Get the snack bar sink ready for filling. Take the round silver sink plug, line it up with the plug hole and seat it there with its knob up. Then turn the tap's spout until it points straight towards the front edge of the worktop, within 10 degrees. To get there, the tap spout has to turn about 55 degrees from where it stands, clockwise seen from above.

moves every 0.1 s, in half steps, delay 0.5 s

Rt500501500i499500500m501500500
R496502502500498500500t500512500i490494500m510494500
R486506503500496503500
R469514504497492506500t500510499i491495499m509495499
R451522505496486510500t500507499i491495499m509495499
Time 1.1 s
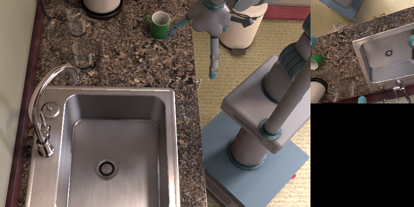C560 R548742446500600500429500430184t500394679i591553679m409553679e646704475

R432532510496480513500t500506500i490494500m510494500
R418538513496476516500t500506500i490494500m510494500
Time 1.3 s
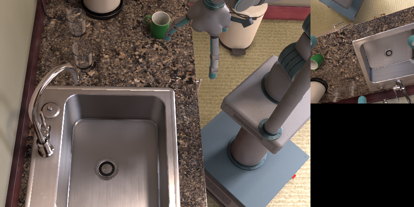C560 R547743446500600500429500429183t500398679i588551680m412551680e646704474

R410540513496474518500t500506500i489494500m511494500
R407540514495474520500t500507500i490494500m510494500
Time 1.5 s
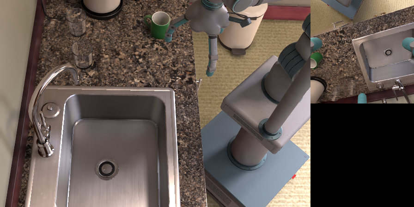C560 R544744447498600499431498427167t500407679i581547679m419547679e645704474

R407540514495474520500t500508500i490494500m510494500
R407542514495474520500t500509500i490494500m510494500
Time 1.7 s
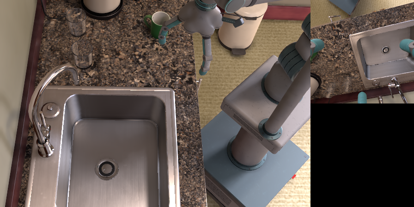C560 R537747448494600497437494422154t500411679i574543679m426543679e642704473

R407542514495474520500t500509500i490494500m510494500
R407542514495474520500t500509500i490494500m510494500
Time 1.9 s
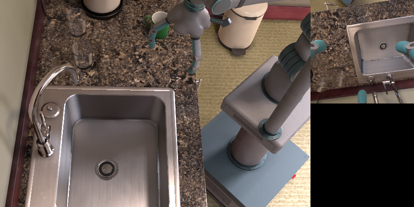C560 R524753450487599494448488415138t500416679i566538679m434538679e638705472

R407542514495474520500t500509500i490494500m510494500
R407542514493474521500t500509500i490494500m510494500
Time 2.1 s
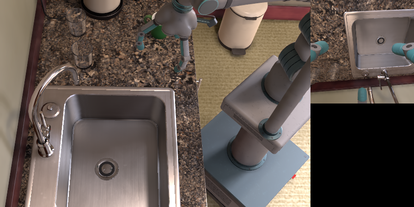C560 R517756451483598491455484412129t500420679i562536679m438536679e633705471

R407542514493472521500t500512500i490494500m510494500
R406540515495474520500t500512500i489494500m511494500
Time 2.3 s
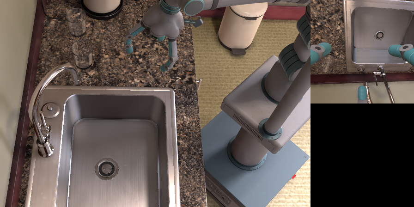C560 R506761452477597487465480408115t500426679i556532679m444532679e628707470

R406542515495474520500t500512500i489494500m511494500
R406544512495474520500t500512500i489494500m511494500
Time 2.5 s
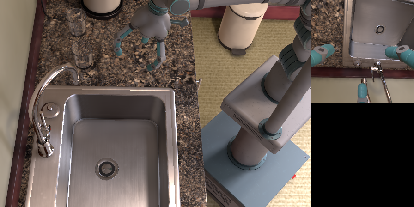C560 R496766453472595483476476406102t500432679i550529679m450529679e622708470

R408548509495474520500t500512500i489494500m511494500
R411552504495476517500t500512500i495497500m505497500
